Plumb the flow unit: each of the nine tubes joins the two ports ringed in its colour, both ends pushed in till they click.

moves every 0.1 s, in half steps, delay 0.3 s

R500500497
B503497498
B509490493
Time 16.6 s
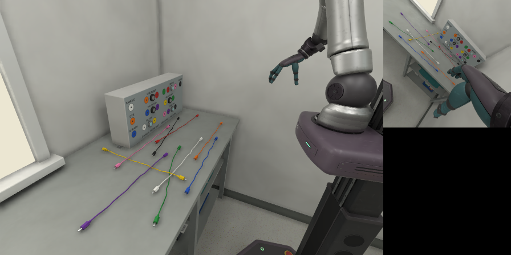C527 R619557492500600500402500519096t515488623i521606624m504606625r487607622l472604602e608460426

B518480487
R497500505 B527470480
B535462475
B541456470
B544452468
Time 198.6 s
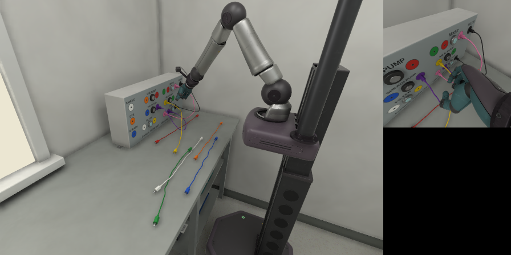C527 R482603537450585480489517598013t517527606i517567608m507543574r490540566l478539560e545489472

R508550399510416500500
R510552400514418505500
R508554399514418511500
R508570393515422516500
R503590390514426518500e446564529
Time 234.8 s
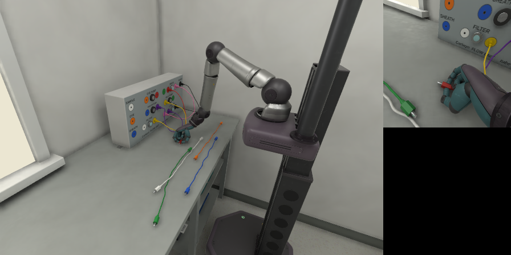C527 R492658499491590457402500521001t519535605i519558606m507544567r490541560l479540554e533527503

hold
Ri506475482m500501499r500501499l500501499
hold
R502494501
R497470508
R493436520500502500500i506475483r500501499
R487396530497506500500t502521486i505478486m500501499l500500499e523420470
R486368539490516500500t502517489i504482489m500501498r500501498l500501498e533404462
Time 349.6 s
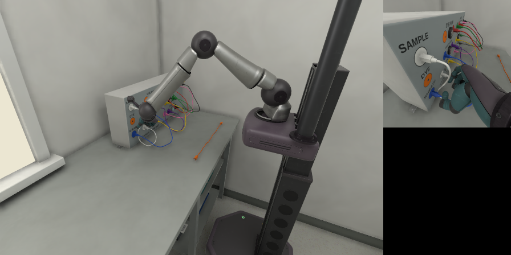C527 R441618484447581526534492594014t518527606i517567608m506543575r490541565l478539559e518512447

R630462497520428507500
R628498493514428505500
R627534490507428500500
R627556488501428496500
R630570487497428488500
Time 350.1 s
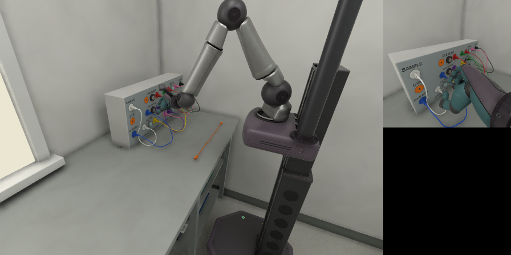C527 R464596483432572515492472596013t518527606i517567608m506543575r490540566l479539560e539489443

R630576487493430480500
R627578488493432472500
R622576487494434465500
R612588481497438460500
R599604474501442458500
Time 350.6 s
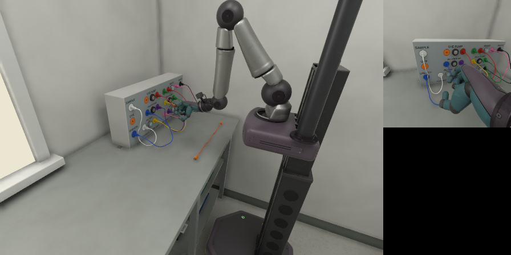C527 R490607480437576483445472579013t518527606i517567608m506543575r490540566l479539560e537491459

R574622465503452462500
R545630456504464471500e417610520
R521618456504478481500e420612507
R504594461503488490500e435598496
R499558474
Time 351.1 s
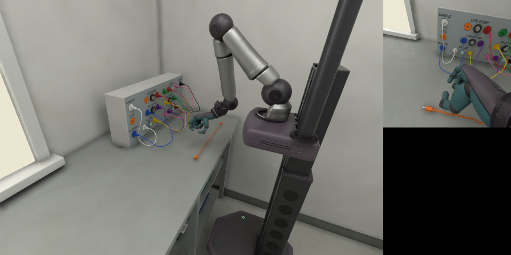C527 R514627474472587460413493548013t518527606i517567608m506543575r490540566l479539560e531502474

R498530486
hold
hold
R502498501
hold
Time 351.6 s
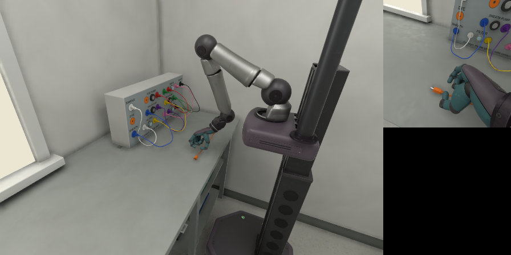C527 R516646467484590459408501539013t518527606i517567608m506543575r490540566l479539560e519520475

R500502500
R499518494
R498536486500502503500
R496548482
R496550479
R494546481500502500500
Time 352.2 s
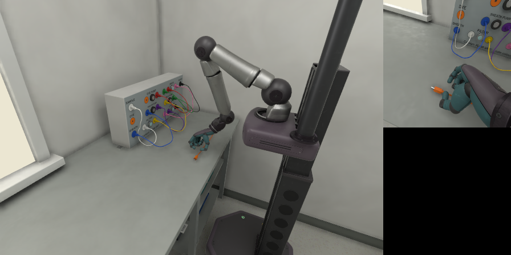C527 R516647466484590460408501539013t518527606i517567608m506543575r490540566l479539560e519521475

R496538482
R498524489
hold
hold
Rt499502501i500498501
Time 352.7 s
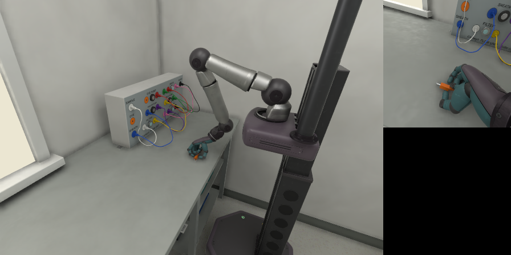C527 R514657462482590460408500540013t518527606i517567608m506543575r490540566l479539560e514532475

Rt499504501i500496501
hold
Rt500504500i501495500
Ri500495500
Ri500495500
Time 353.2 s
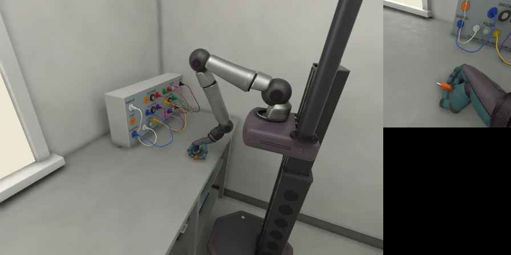C527 R514657462482590460408500540010t518529606i518564608m506543575r490540566l479539560e513533475

Rt499499500i500499500
Rt500511495i502489494m500501498r500501498l500500498
Rt502522488i505480487m500500497r500500497
Rt503527483i506476482m500500497r500500497l501500497
Rt503526484i505479485m500500497r500500497
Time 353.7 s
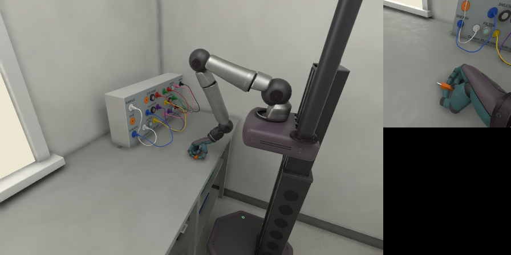C527 R514657462482590460408500540006t518531606i518560607m506543574r490540566l479539560e513533475

Rt503527483i506476484m500500497r500500497l501501498
Rm500500497r500500497l501500498
Rm500500497r500500497l500500498
Ri506475482m500500497l500500498
Rm500500497r500501497l500500498
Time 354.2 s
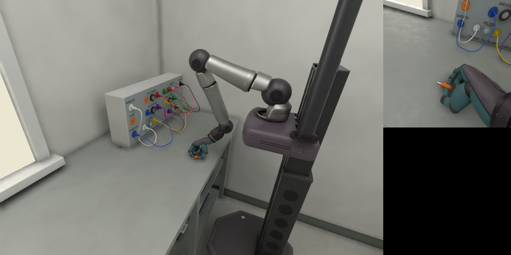C527 R514658462482590460408500540001t519535605i519558606m506543569r490540561l479540556e513534475

hold
Rm500501497r500501498l500501498
hold
hold
R500498500499500502500m500501499r499501499l500501499
R502474501493500502500
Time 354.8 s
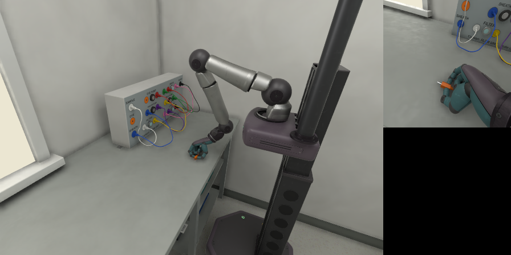C527 R514658462482590460408500540001t519535605i518558606m506544565r490541558l479540553e513534475

R501444498485500506500e522452514
R498396496478502513500t503524483i506476482r500502499e542410517
R492362491473506520500t502520487i505479486m500500499l500501499e559384514
R478340479474514525500t501516490i504482490m500501498r500501498l500501498e574368501
R467334468476522529500t501514492i503485492r500501498e578368479
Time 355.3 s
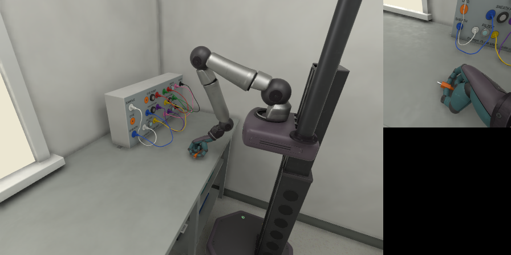C527 R514652462480588456409500540002t519535605i518559607m506545563r490542556l478542551e515531476

R457336458480526533500t501517489i504482489m500500499r500500499l501500500
R450338453485530534500t502520487i505480487m500499501r500500501
R447338450489532534500t502523484i505478484
R447338448490532533500t503525482i506476482l500499501
R446338449492532531500t503526481i506475481m500500501
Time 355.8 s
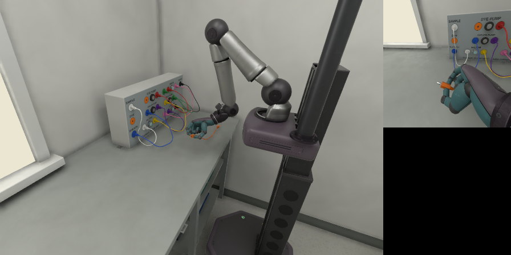C527 R507619456458573447415490552003t518535606i518558607m506546561r490543554l478543550e529504474

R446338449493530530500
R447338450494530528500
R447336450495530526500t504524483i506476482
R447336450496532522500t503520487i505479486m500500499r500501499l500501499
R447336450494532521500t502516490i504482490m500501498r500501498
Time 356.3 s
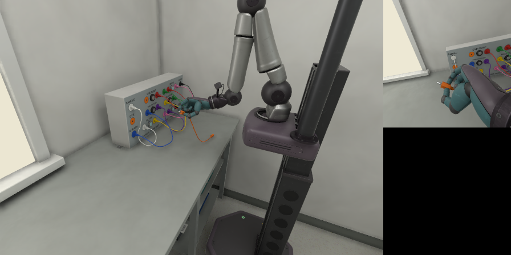C527 R493585446432558455434476571002t518535605i518558607m506545562r490543555l478542551e555479455

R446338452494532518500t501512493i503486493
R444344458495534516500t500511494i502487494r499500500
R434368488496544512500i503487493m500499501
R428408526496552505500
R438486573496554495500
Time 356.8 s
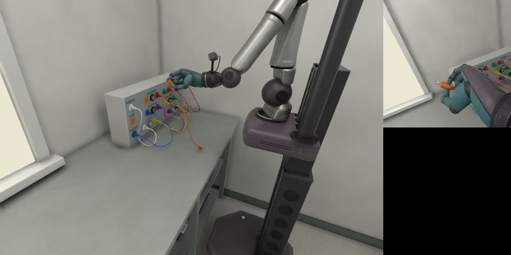C527 R481550436415545471455469584003t519535605i518558608m506546561r490544554l477543550e589470446

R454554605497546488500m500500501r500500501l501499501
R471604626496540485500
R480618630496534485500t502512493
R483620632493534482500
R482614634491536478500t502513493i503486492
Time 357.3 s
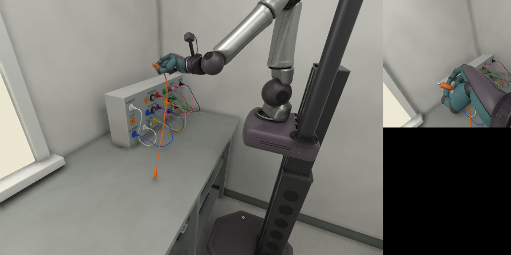C527 R468541446411545500486471595003t518534606i518558608m506545562r489544555l478542550e583471446

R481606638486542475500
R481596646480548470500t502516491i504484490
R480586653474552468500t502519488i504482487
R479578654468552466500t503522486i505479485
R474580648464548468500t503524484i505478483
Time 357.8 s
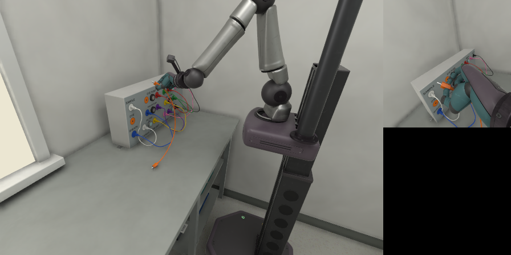C527 R463566475421558520508478597003t518534606i518558607m506545562r489544556l478542551e561476448

R466586635463542472500t503526482i506476481
R456596612470532480500
R451602586478522486500
R452594557i506475481
R460576533
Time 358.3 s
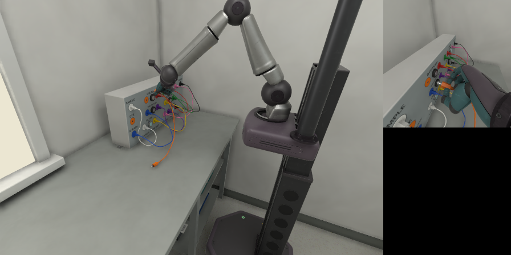C527 R458585506446580527539495592002t518535605i518558607m506545562r489544556l478542551e544486459

R475546516
hold
Rt503522486i505478484
Rt502518489i504481487m500501498r500501498l500501499
Rt502514492i503484491
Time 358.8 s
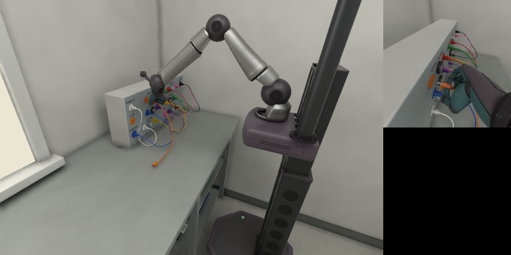C527 R449602516452584525545499589001t518536605i518558607m506545562r489544556l478542551e530501468

Rt501510494i502488493
R500498503498500499500t502511494m500499501r500499500
R495498506498500496500
R490498510
R487498510
